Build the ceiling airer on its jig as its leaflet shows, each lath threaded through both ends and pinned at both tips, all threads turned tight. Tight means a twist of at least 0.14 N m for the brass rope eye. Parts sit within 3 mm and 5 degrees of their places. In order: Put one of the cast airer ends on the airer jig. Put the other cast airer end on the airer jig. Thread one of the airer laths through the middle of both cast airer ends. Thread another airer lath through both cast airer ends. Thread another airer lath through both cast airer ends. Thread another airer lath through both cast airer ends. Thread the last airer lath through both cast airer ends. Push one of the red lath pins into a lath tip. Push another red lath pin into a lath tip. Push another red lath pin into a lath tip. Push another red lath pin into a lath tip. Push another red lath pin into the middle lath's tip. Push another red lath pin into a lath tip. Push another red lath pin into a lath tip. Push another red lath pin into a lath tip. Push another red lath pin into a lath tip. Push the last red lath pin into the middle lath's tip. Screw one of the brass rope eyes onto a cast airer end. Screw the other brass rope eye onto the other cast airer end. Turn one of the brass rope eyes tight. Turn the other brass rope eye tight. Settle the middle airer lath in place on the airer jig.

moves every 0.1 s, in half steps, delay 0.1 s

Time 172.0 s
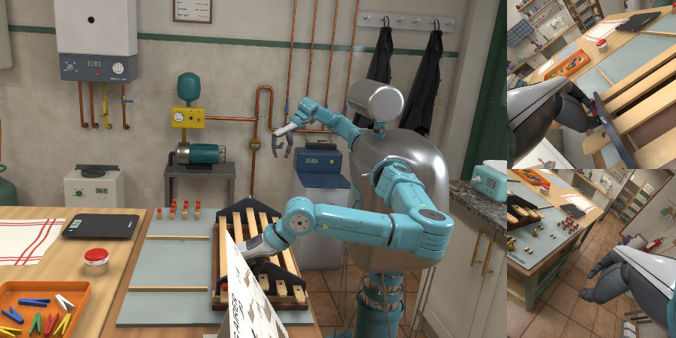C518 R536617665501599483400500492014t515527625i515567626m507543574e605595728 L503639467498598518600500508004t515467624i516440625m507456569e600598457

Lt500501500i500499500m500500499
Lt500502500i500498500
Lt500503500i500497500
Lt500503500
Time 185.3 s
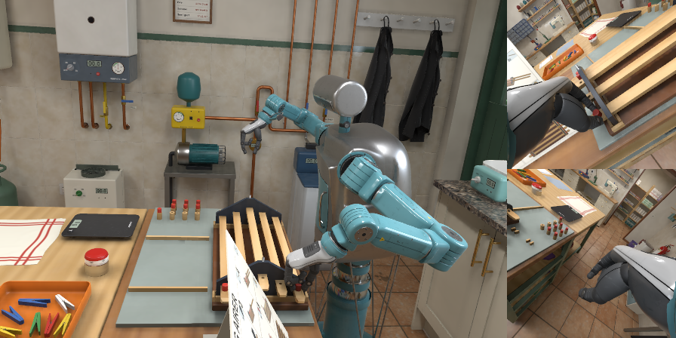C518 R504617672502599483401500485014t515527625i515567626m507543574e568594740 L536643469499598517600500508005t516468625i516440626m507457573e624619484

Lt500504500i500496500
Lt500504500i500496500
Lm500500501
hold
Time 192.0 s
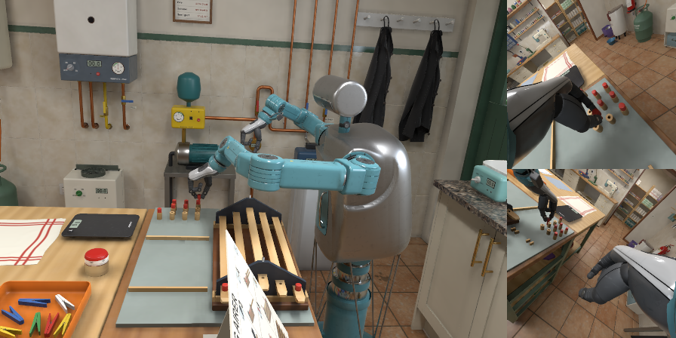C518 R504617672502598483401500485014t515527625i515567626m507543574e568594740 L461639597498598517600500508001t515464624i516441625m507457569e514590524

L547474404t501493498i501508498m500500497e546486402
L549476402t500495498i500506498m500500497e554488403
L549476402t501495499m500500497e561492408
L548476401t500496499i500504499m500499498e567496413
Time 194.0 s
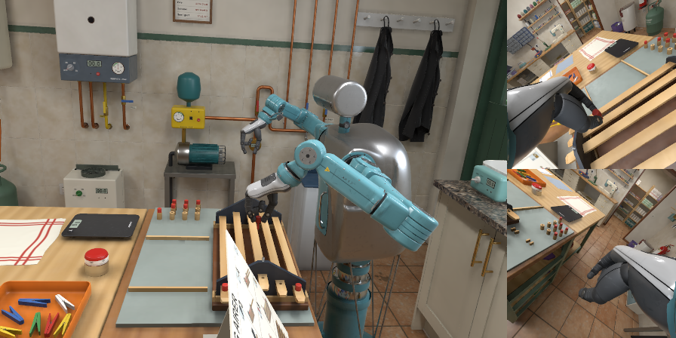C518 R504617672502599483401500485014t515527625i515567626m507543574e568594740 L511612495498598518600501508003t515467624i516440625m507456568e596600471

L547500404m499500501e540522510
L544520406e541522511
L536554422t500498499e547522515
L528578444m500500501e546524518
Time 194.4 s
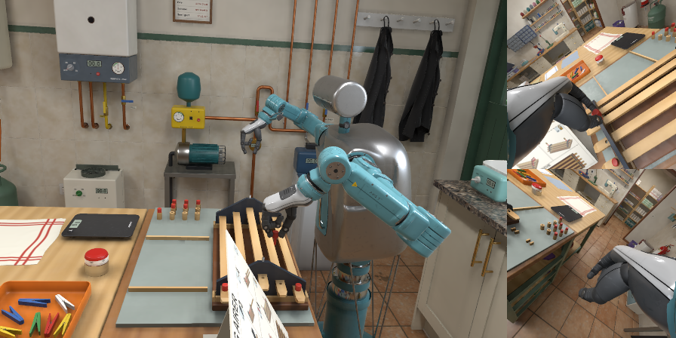C518 R504617672502599483401500485014t515527625i515567626m507543574e568594740 L521613475498598518600501508003t515466625i515440626m506456570e605604473

L516582468e538524517
L507570487t500499500m500500502
L502550496i500502500
L500530500
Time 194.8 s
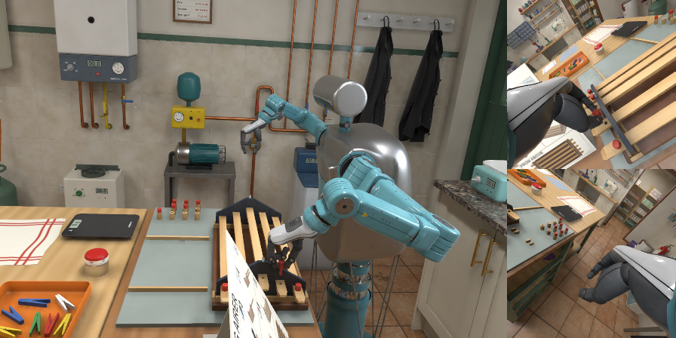C518 R504617672502599483401500485014t515527625i515567626m507543574e568594740 L524629469499598518600500508003t515467624i516440626m506456571e613609476

hold
Li500501499m500500501
L500500500
hold
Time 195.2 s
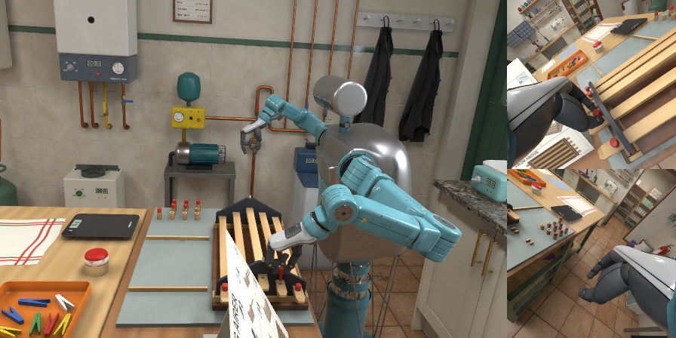C518 R504617672502599483401500485014t515527625i515567626m507543574e568594740 L524632469499598517600500508004t515467625i516440626m506456572e614609476

hold
hold
L502510499
L503520498
L503526498
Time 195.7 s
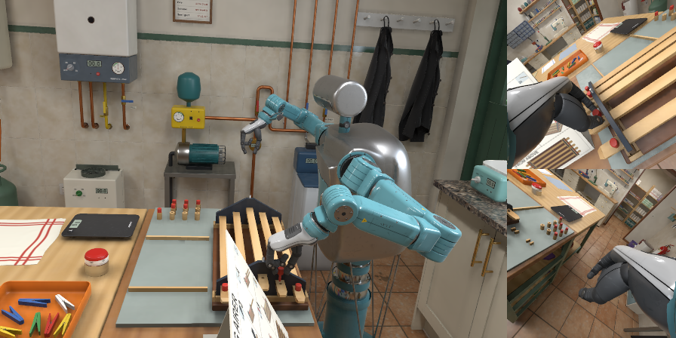C518 R504617672502599483401500485014t515527625i515567626m507543574e568594740 L524633469499598517600500508004t515467625i516440625m506456573e615609477

L502526499
L500522500
L500516500
L500508500
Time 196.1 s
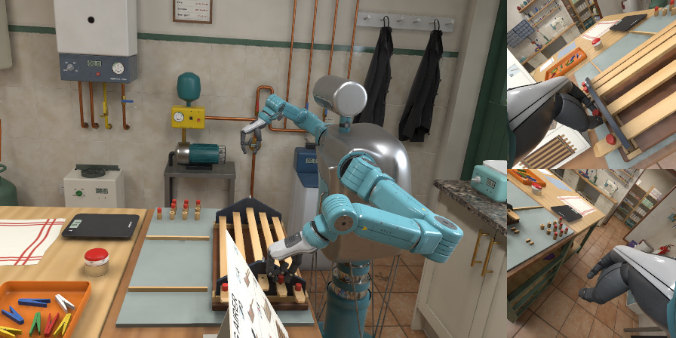C518 R504617672502599483401500485014t515527625i515567626m507543574e568594740 L525638469499598517600500508004t515467625i516440625m506456573e616610477

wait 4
Lt500499500
Lt500501500i500501500
Li500499500
Lt500502500i500498500
Lt500502500i500497500
Lt500503500i499496500
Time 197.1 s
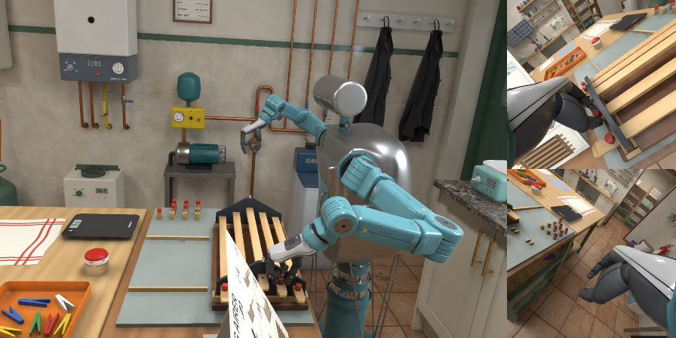C518 R504617672502599483401500485014t515527625i515567626m507543574e568594740 L525639469499598517600500508006t515468625i516439625m506456573e617610477

Lt500504500i499496500m500500501
hold
Li500498500
hold
L500490500
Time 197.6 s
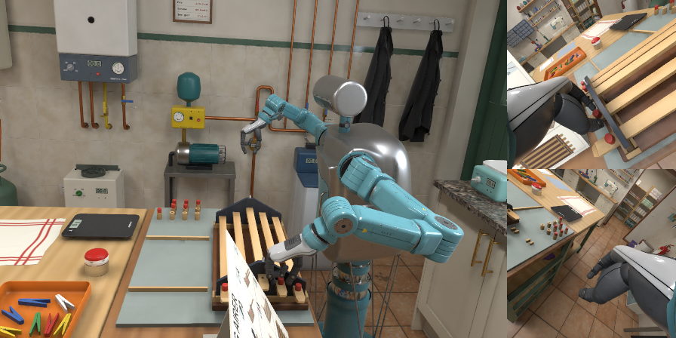C518 R504617672502599483401500485014t515527625i515567626m507543574e568594740 L525639469499598517600500508012t515472625i515435625m506456574e617610477

L500470500
L498442501e484494492
L495414504e469490486
L490398510
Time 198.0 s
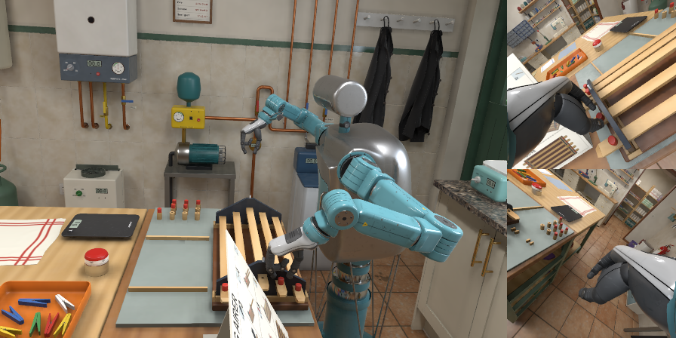C518 R504617672502599483401500485014t515527625i515567626m507543574e568594740 L525633469498598517600500508012t515472625i515435625m506456574e615609477

L485394519
L476400531
L464410545
L453428561
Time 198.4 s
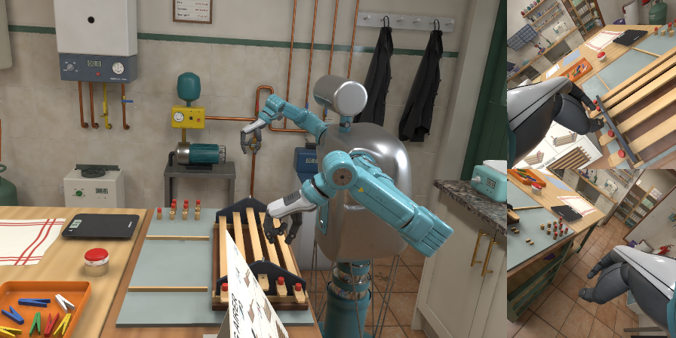C518 R504617672502599483401500485014t515527625i515567626m507543574e569594740 L521611473498598517600500508012t515472625i515435625m506456574e605603473

L442448572
L435472580
L431492585
L433508587
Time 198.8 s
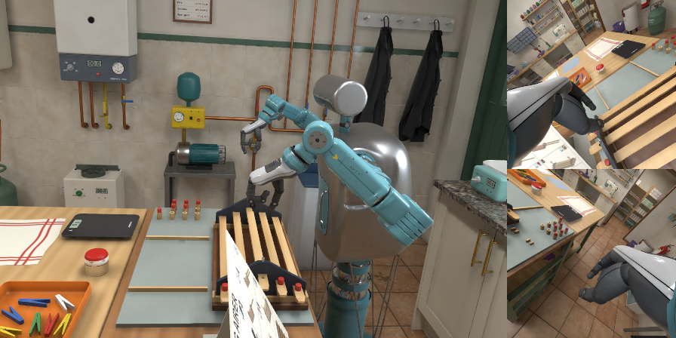C518 R504617672502599483401500485014t515527625i515567626m507543574e569594740 L510599487499599517600500508012t515472625i515435625m506456574e591596470

L433520587
L433530584
L435534583
L435534583
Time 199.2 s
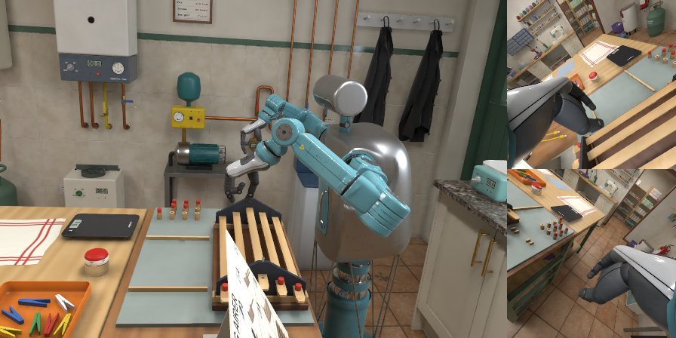C518 R504617672502599483401500485014t515527625i515567626m507543574e569594740 L495603505499599517600500508012t515472625i515435625m506456574e577591471

Re498500501 L435534583e429484519
L435534583e425482524
L433534581
L435536583
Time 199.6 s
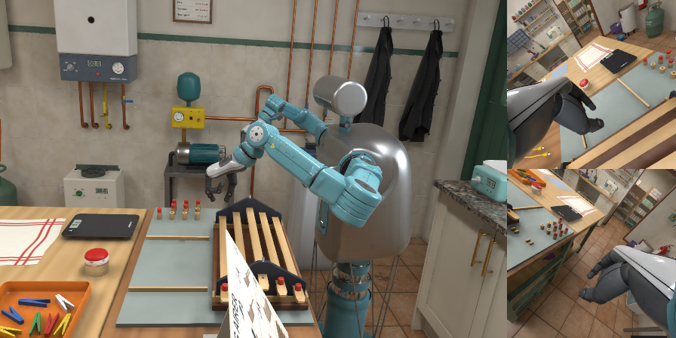C518 R504617672502599483401500485014t515527625i515567626m507543574e568594740 L481610523499599517600500508012t515472625i515435625m506456574e561588475

L435534583
L435534583
L433536581
L433536581e426496561
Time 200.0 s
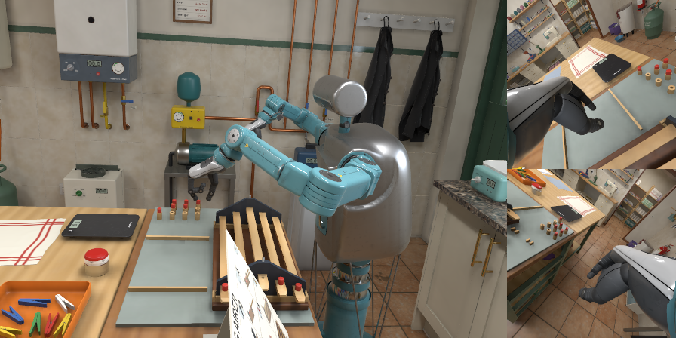C518 R504617672502599483401500485014t515527625i515567626m507543574e568594740 L467617540499599517600500508012t515472625i515435625m506456574e544587484

L435534583
L435532583
L433536581
L433534581
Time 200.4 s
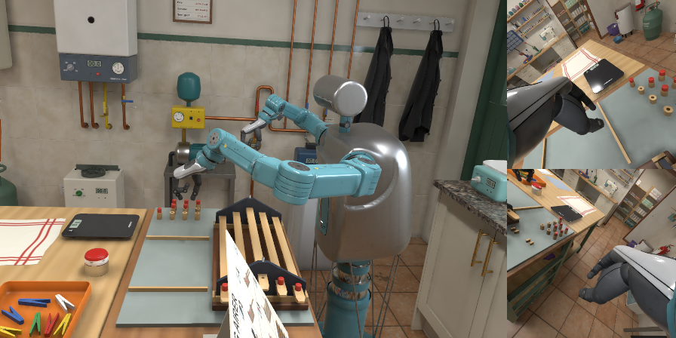C518 R504617672502599483401500485014t515527625i515567626m507543574e569594740 L454625558499598517600500508012t515472625i515435625m506456574e528587498

L435534580
L433534581e453512594
L433534581e458512603
L439530574e466514601
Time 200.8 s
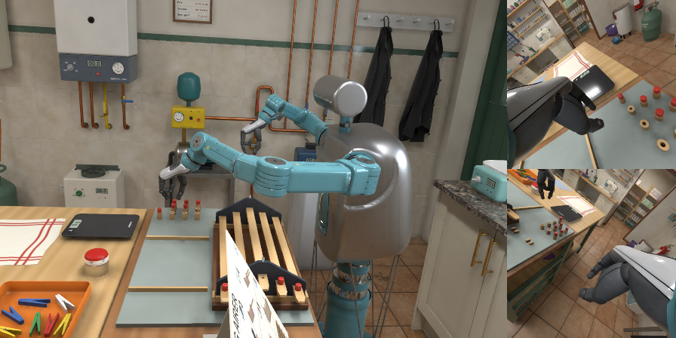C518 R504617672502599483401500485014t515527625i515567626m507543574e568594740 L440632575499598517600499508012t515472625i515435625m506456574e517590517

L449526562
L463518543
L477510525
L487504513
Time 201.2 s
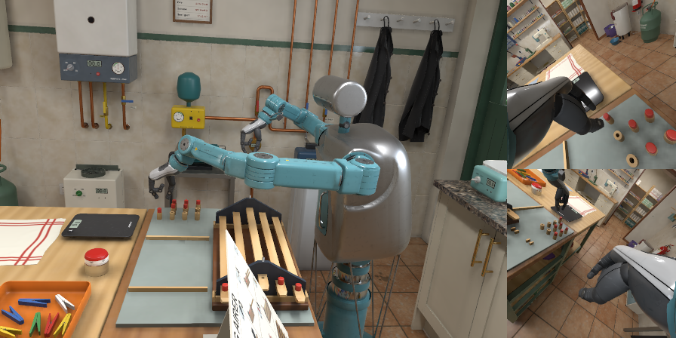C518 R504617672502599483401500485014t515527625i515567626m507543574e568594740 L429638588499599517600499508012t515472625i515435625m506456574e511593536

hold
hold
hold
L499500498
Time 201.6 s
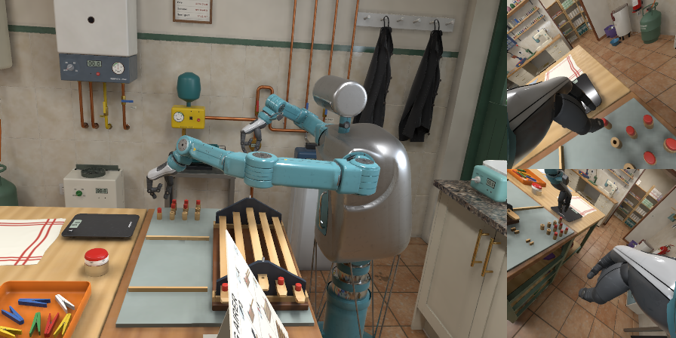C518 R504617672502599483401500485014t515527625i515567626m507543574e568594740 L427638590499598517600500508012t515472625i515435625m506456574e511594539

hold
hold
hold
L498520497
L496540495
